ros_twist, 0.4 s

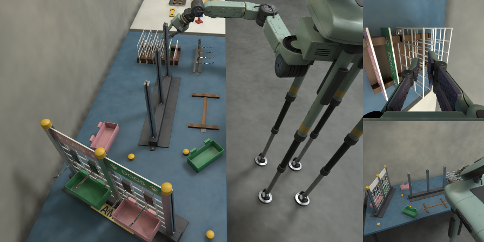R 844 -333 167, 70 1 -71, 71 0 70, 16. Base. Camera 598 973 931, 8 -66 -75, -99 -12 0

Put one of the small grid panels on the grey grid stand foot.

twist: {linear: {x: 0.035, y: -0.001, z: -0.035}, angular: {x: 0.00, y: 0.00, z: 0.00}}
gripper: {position: 0.016}
cmd_vel: {linear: {x: 0.000, y: 0.000}, angular: {z: 0.000}}
